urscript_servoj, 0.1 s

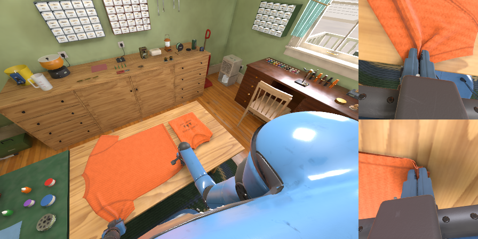R joints 6 1 79 0 -81 64, 418 -253 17, 0 0 -100, -94 -34 0, 5. L joints 10 -33 102 7 -42 -14, 292 237 22, 48 0 -88, 0 -100 0, 7. Torso joints 818. Base. Head -29 49. Camera 75 -37 946, 59 -32 -74, -48 -88 -1
servoj([0.1085, 0.0247, 1.3795, 0.0028, -1.4141, 1.1107]) # right
rq_move(240) # right
servoj([0.1729, -0.5706, 1.7870, 0.1190, -0.7361, -0.2422]) # left
rq_move(237) # left
set_torso([0.818])
set_base([0.000, 0.000, 0.0000])
set_head([-0.5004, 0.8489])

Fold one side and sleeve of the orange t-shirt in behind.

servoj([0.1093, -0.0035, 1.4330, -0.0029, -1.4473, 1.1105]) # right
rq_move(254) # right
servoj([0.1811, -0.5910, 1.8362, 0.1068, -0.8019, -0.2389]) # left
rq_move(234) # left
set_base([0.000, 0.000, 0.0001])
